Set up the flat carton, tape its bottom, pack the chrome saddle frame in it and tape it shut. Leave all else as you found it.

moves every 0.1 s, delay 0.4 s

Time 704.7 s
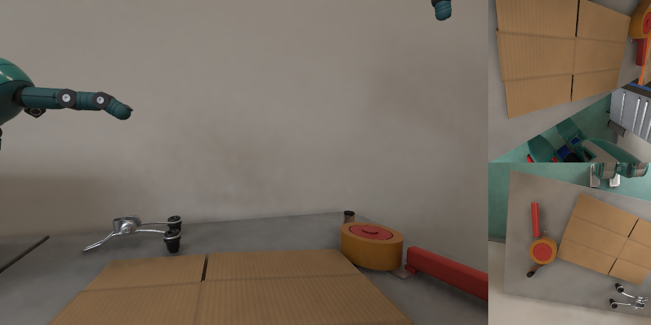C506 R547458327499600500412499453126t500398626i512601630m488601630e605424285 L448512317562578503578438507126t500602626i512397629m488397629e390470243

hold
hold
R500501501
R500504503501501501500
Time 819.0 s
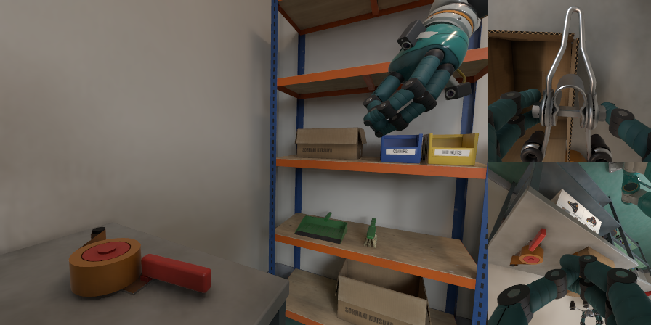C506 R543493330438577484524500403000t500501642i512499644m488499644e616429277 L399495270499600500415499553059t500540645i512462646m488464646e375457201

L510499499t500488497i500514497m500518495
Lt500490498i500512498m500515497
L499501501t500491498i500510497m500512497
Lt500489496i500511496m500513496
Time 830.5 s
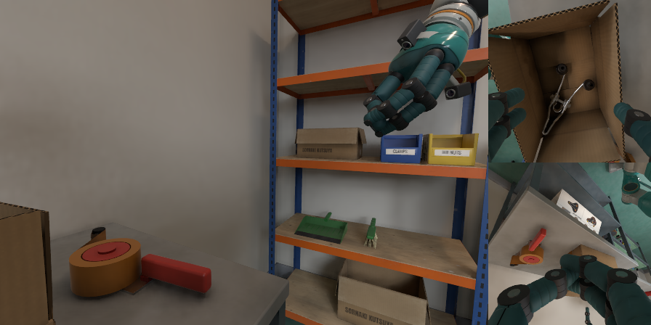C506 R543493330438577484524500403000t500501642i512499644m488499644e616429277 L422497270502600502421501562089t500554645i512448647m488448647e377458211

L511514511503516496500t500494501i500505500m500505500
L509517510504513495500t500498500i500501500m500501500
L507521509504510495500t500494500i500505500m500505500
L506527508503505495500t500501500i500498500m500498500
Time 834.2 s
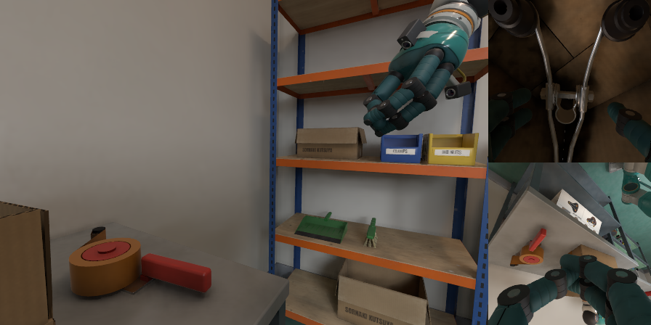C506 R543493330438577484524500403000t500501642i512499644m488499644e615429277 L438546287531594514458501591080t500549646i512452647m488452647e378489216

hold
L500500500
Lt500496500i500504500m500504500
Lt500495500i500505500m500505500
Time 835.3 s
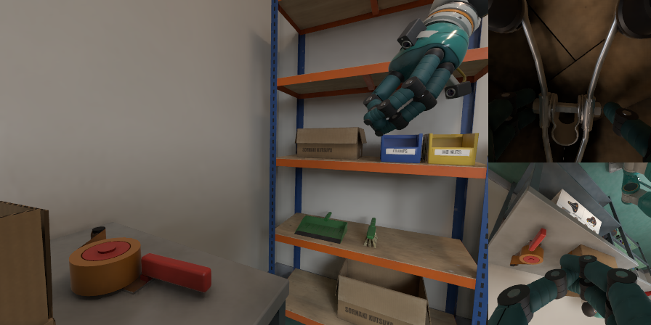C506 R543493330438577484524500403000t500501642i512499644m488499644e615429277 L441553288531594514458500591070t500544646i512457647m488457647e380493218

Lt500488498i500510499m500511499
Lt500476494i500523496m500522496
Lt500466489i500531493m500530494
L500500500
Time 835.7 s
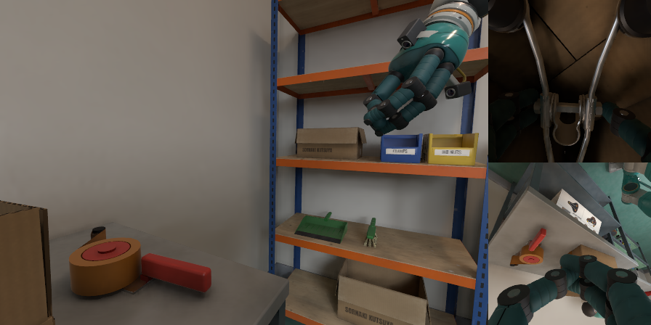C506 R543493330438577484524500403000t500501642i512499644m488499644e615429277 L441553288531594514458501591066t500541646i512460647m488458647e380493218

Lt500465488i500531492m500530493
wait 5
L497495497501496500500
L494491495501492500500
L492492493500488500500
L492495492500486500500
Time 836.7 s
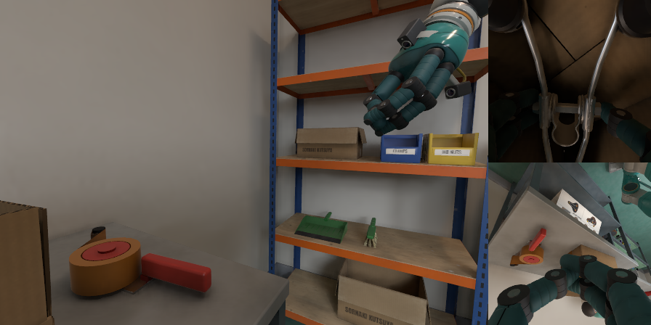C506 R543493330438577484524500403000t500501642i512499644m488499644e615429277 L441553288531594514457501591060t500538645i512461646m488461646e380493218

L491497492500486501500
L492499492499486501500
L492500493499485500500
L492500493500485500500
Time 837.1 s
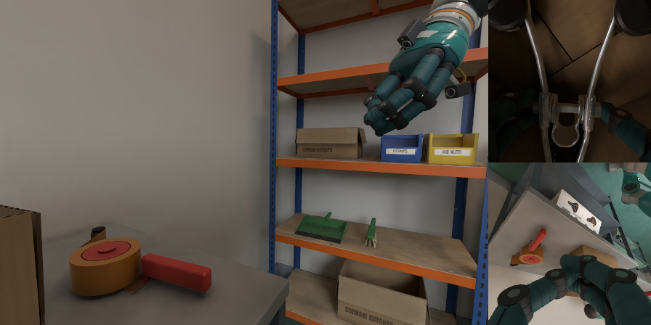C506 R543493330438577484524500403000t500501642i512499644m488499644e615429277 L439551286530594518448500585060t500538645i512461646m488461646e378492215

L492500493500485500500
L492501493499485500500
L493501493499485501500
L493501492499485501500
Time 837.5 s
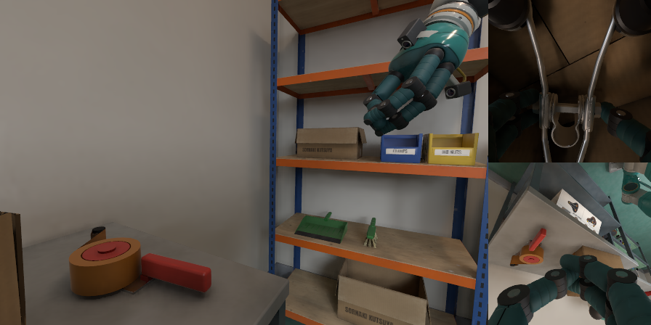C506 R543493330438577484524500403000t500501642i512499644m488499644e615429277 L435550283525594524431500572060t500538645i512461646m488461646e376490209

L493502493500486500500
L493504494500487500500
L495507496499492500500
L497510498
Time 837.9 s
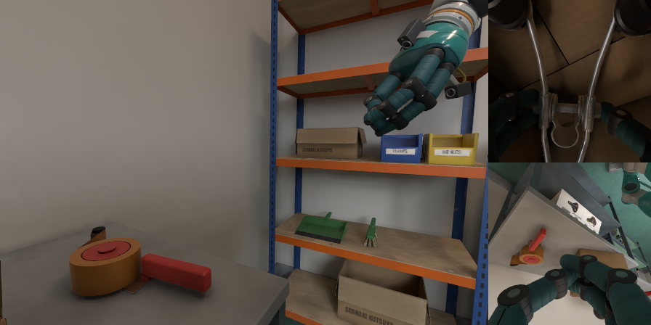C506 R543493330438577484524500403000t500501642i512499644m488499644e615429277 L432550281519594529417500555060t500538645i512461646m488461646e375490204

L499510499
hold
L498509498
Li500529494
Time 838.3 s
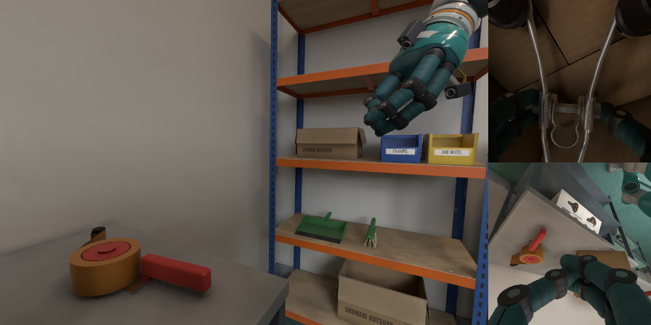C506 R543493330438577484524500403000t500501642i512499644m488499644e615429277 L429550279514594532409500541060t500538645i512461646m488461646e374490201

hold
hold
hold
hold
hold
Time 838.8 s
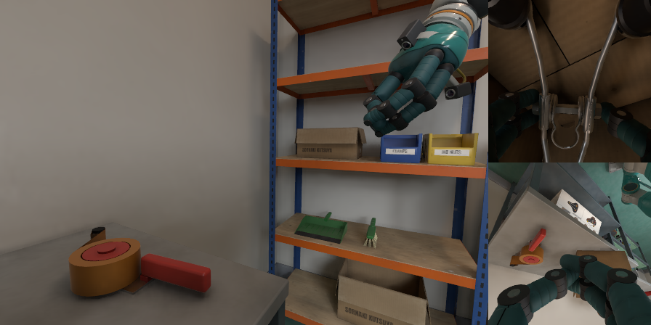C506 R543493330438577484524500403000t500501642i512499644m488499644e615429277 L429551279515594532409500541060t500538645i512461646m488461646e374490201

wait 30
L499506500499504501500
L500504502499509501500e501498505
L501504504499512500500e501497506
L502502504499513501500
L502502504500514501500
L502501505500514500500
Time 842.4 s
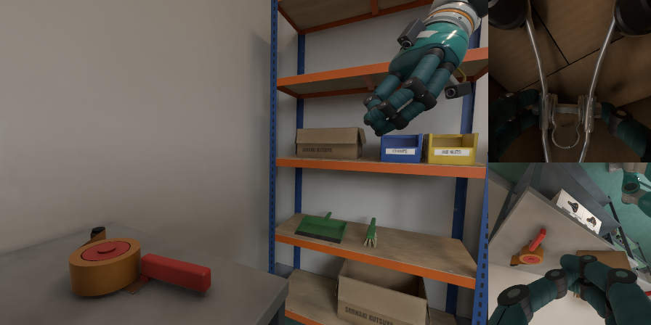C506 R543493330438577484524500403000t500501642i512499644m488499644e615429277 L429551279515594532410500543060t500538645i512461646m488461646e374490201

L502499505500513500500
L502499503500513500500
L501500502501513500500
L502500502501513500500
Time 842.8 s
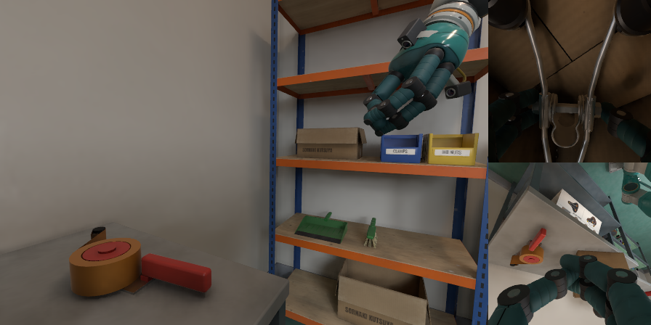C506 R543493330438577484524500403000t500501642i512499644m488499644e615429277 L430552280521594527421500561060t500538645i512461646m488461646e375489203

L502500503500513500500
L501500502500514500500
L501500501500514500500
L501500501500512500500
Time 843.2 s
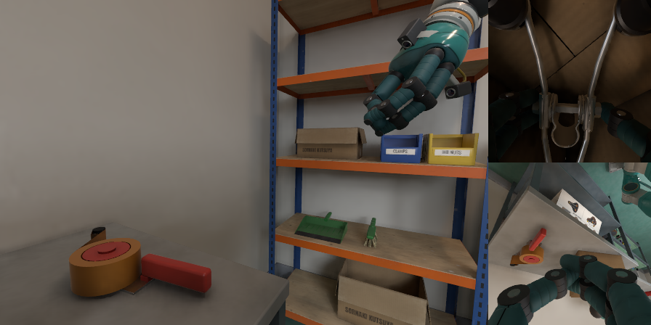C506 R543493330438577484524500403000t500501642i512499644m488499644e616429277 L431552281526594523434500575060t500538645i512461646m488461646e375489205

L501500501500508500500
hold
L500501500
hold
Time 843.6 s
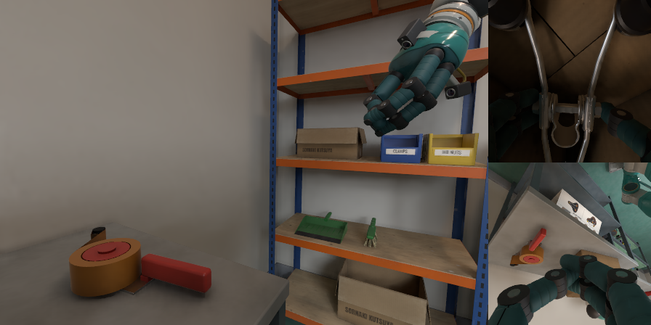C506 R543493330438577484524500403000t500501642i512499644m488499644e616429277 L432552282529594517450500586060t500538645i512461646m488461646e376490208

hold
hold
hold
hold
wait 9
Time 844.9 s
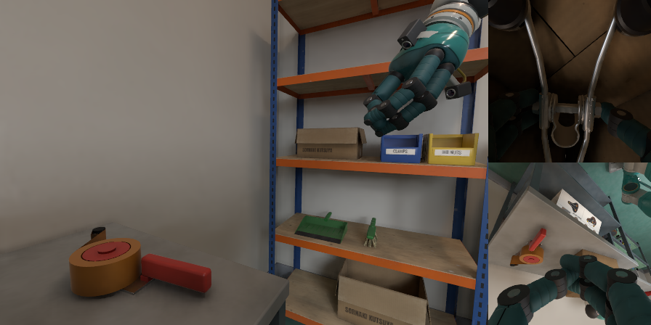C506 R543493330438577484524500403000t500501642i512499644m488499644e616429277 L432552282530594516454500589060t500538645i512461646m488461646e376490209

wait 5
L499492499
L498484499
L498480499
L498482499
L499489500
hold
L500499500
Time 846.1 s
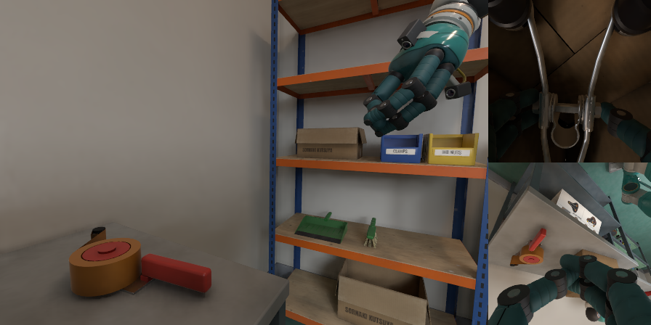C506 R543493330438577484524500403000t500501642i512499644m488499644e616429277 L431548282530594516454500589060t500538645i512461647m488461646e376488208

hold
hold
hold
hold
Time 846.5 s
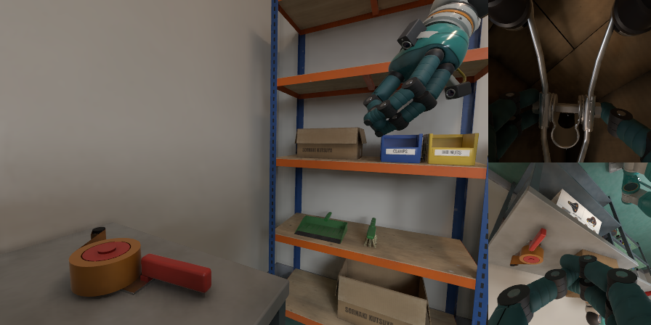C506 R543493330438577484524500403000t500501642i512499644m488499644e616429277 L431544282530594516454500589060t500538645i512461647m488461646e375486208

hold
hold
Li500530493
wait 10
L495500495499494502500
L490500491497488503500
L489500489497485503500
L491500491497484503500
L492500493497484503500e498492495
L494500495497484503500
L495499495497485503500
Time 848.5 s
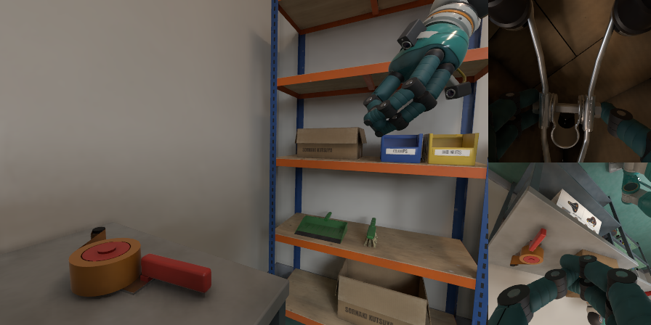C506 R543493330438577484524500403000t500501642i512499644m488499644e616429277 L429544280528595517449500586060t500538645i512461647m488461646e375485205

L495499495496485503500
L494500494496485503500
L494500495497485503500
L494500495497484503500
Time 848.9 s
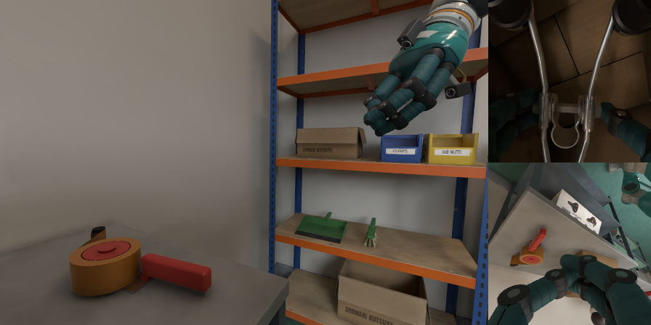C506 R543493330438577484524500403000t500501642i512499644m488499644e615429277 L425544277519596518428501569060t500538645i512461647m488461646e374482203

L495501494497485503500
L496503495497487503500
L497507497497490502500
L498514499
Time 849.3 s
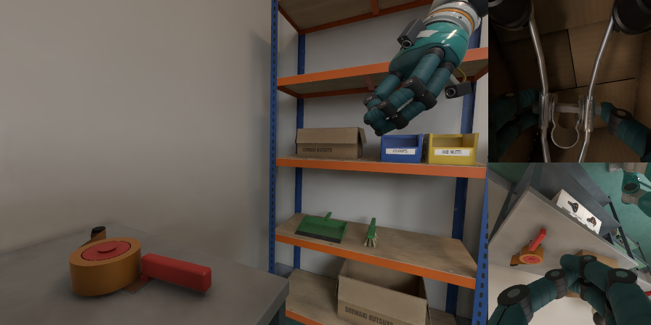C506 R543493330438577484524500403000t500501642i512499644m488499644e615429277 L423545274512598517414501551060t500538645i512461647m488461646e374481202

L499519499
L500516499500500500500
L501510500
L501505500
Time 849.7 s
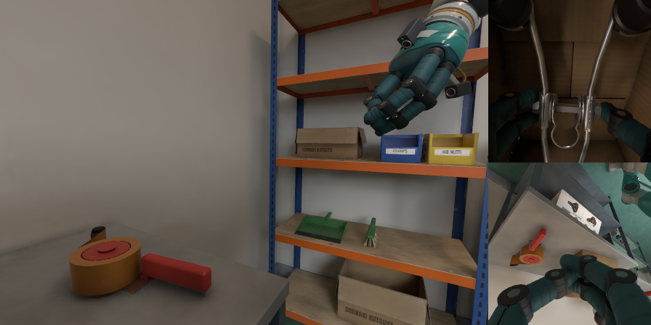C506 R543493330438577484524500403000t500501642i512499644m488499644e615429277 L421546272505599515405500533060t500538645i512461647m488461646e374482203

hold
hold
hold
hold
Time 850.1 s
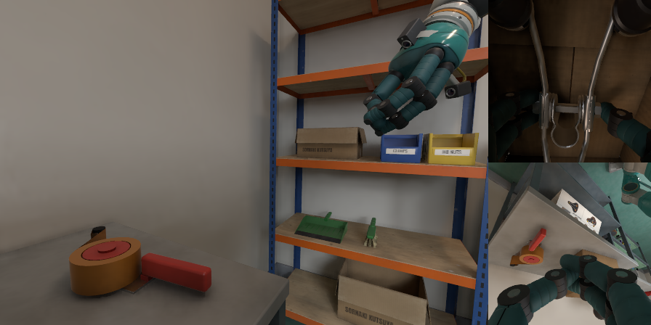C506 R543493330438577484524500403000t500501642i512499644m488499644e615429277 L420553272505599515405500531060t500538645i512461647m488461646e374486203

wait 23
L500501500
L500503500
L500504500
L500504500
L500504500
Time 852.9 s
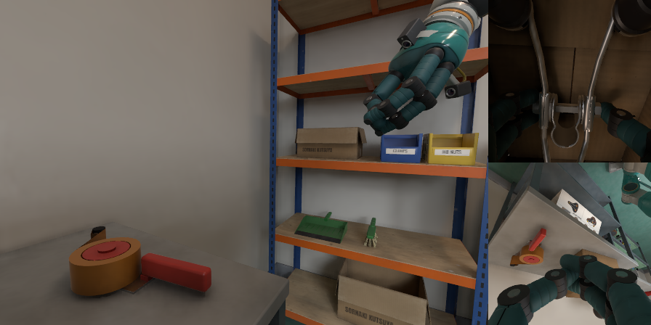C506 R543493330438577484524500403000t500501642i512499644m488499644e615429277 L420554272505599514405500531060t500538645i512461647m488461646e374486203

L500499500
hold
hold
hold
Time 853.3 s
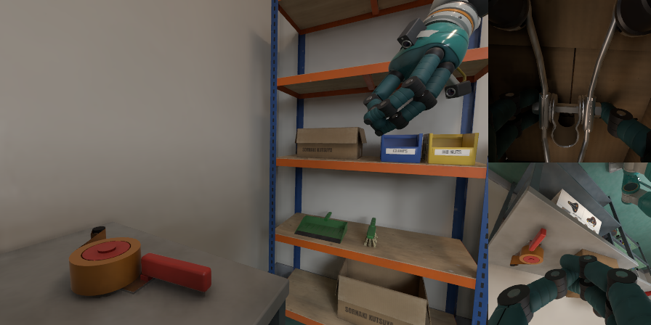C506 R543493330438577484524500403000t500501642i512499644m488499644e615429277 L420555272505599514405500532060t500538645i512461647m488461646e374487203

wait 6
L499500500t500480496i500517497m500516498
Lt500498500i500502500m500502500
Lt500501500i500499500m500499500
Lt500502500i500498500m500498500
Lt500503500i500497500m500497500
Lt500507500i500494500m500493500
Lt500513500i500487500m500487500
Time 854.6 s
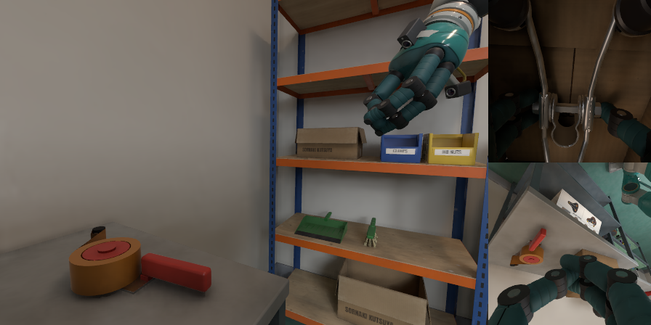C506 R543493330438577484524500403000t500501642i512499644m488499644e615429277 L420555272505599514405500532061t500539645i512460647m488461646e374487203

Lt500511500i500491500m500490500
Lt500506500m500495500
hold
L500493499
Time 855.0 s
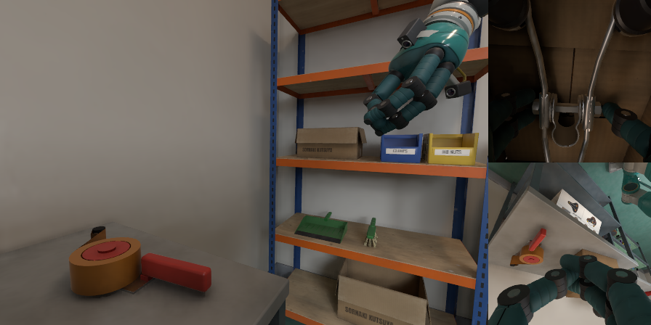C506 R543493330438577484524500403000t500501642i512499644m488499644e615429277 L420555272505599514405500531073t500545645i512455647m488455646e374487203

L500478497
L499464497
L499458497499500500500
L499457497498500501500
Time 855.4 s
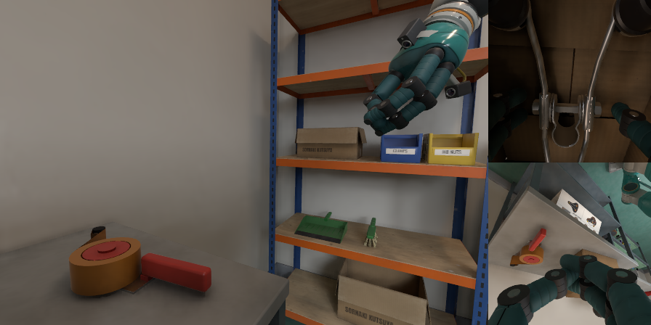C506 R543493330438577484524500403000t500501642i512499644m488499644e615429277 L420555272505599514405500532088t500553645i512448647m488448646e374487203

L499455498496500501500
L500454498495499501500
L499453498496499502500
L499453498496500502500e503475508
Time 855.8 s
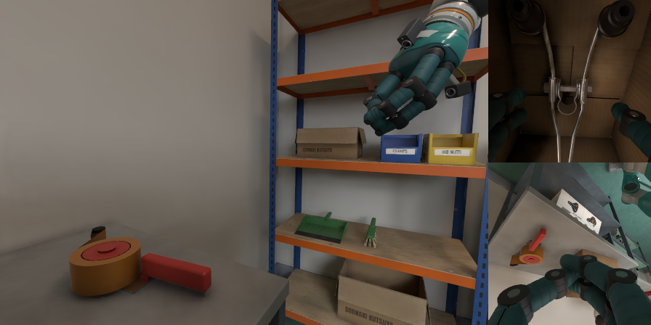C506 R543493330438577484524500403000t500501642i512499644m488499644e615429277 L420542271505599514405500531088t500553645i512448647m488448646e374480202

L499453498495500501500
L499453499495500501500
L499453499496500502500
L500463499497500502500e505480508
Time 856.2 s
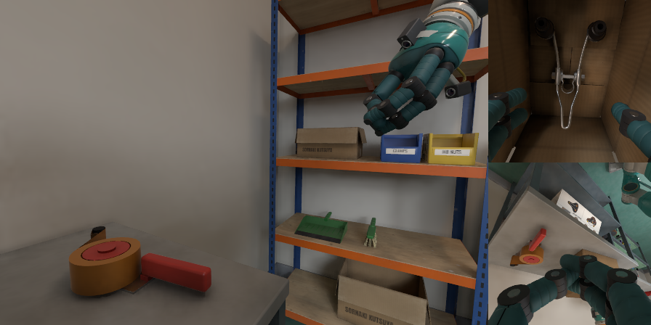C506 R543493330438577484524500403000t500501642i512499644m488499644e615429277 L420522270503600509405500531088t500553645i512448647m488448646e374471204

L501481499e504487505
L500495499499500500500e501495500
hold
hold
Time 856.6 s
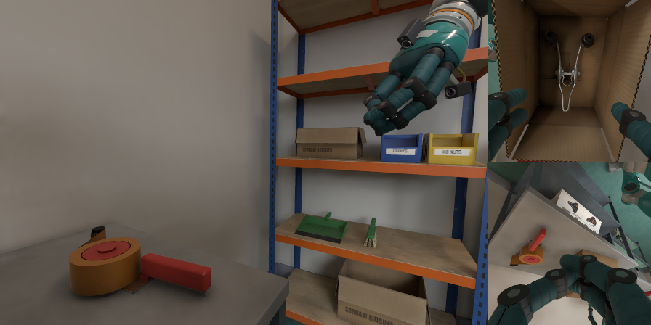C506 R543493330438577484524500403000t500501642i512499644m488499644e615429277 L419501269501600503405500531088t500553645i512448647m488448646e376461208

hold
hold
hold
hold
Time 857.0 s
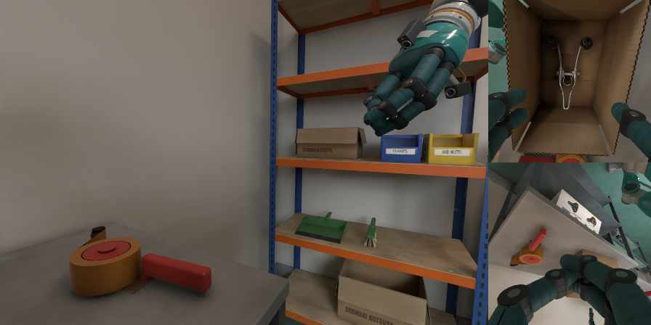C506 R543493330438577484524500403000t500501642i512499644m488499644e615429277 L419496268500600501405500531088t500553645i512448647m488448646e377457209

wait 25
B500499505
B500498515
B500497526
B499496535
B499495544
L500500500 B499494553
B499492561
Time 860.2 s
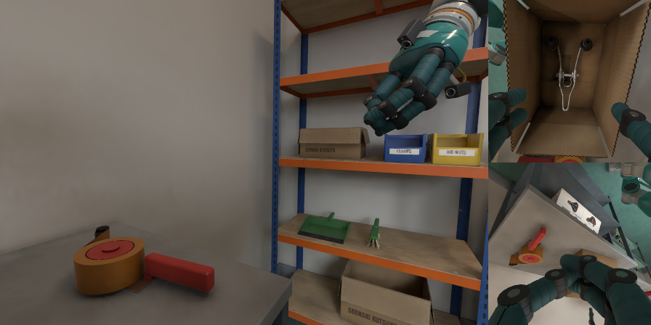C506 R543493330438577484524500403000t500501642i512499644m488499644e615429277 L419496268500600501405500531088t500553645i512448647m488448646e377457209

B499491567
B500491572
B500491576
B499491578
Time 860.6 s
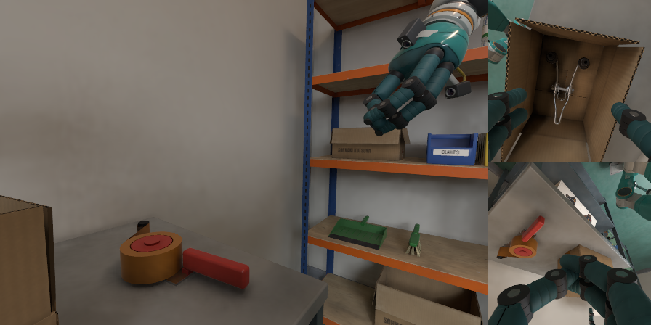C506 R543493330438577484524500403000t500501642i512499644m488499644e614429280 L419496268500600501405500531088t500553645i512448647m488448646e377457206

B499490580
B499490579
B499490577
B500491574
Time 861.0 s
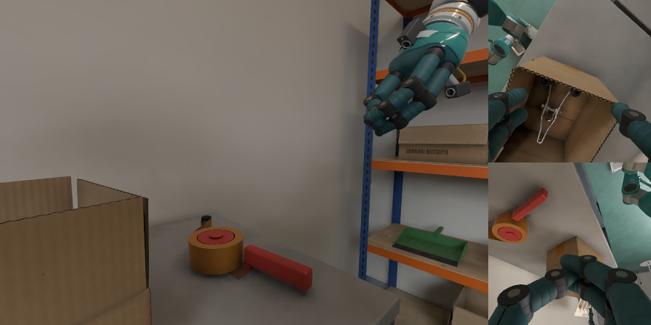C506 R543493330438577484524500403000t500501642i512499644m488499644e615429277 L419496268500600501405500531088t500553645i512448647m488448646e377457209

B500492570
B499492564
B499493558
B499494550
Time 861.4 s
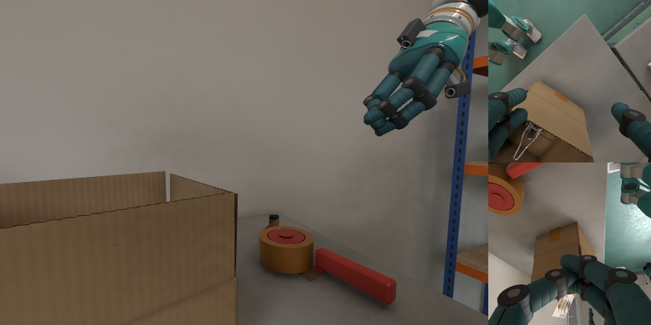C506 R543493330438577484524500403000t500501642i512499644m488499644e615429277 L419496268500600501405500531088t500553645i512448647m488448646e377457209

B500495541
B500496531
B500498521
B500499510
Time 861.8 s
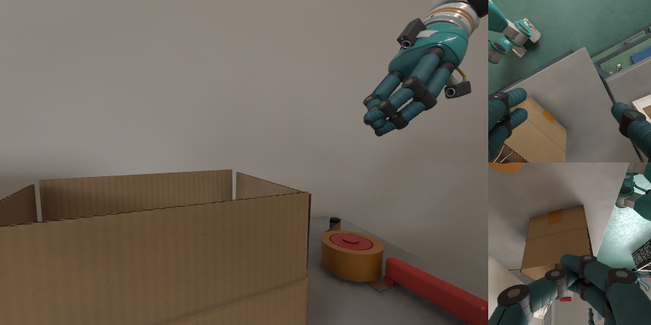C506 R543493330438577484524500403000t500501642i512499644m488499644e615429277 L419496268500600501405500531088t500553645i512448647m488448646e377457209

hold
hold
hold
hold
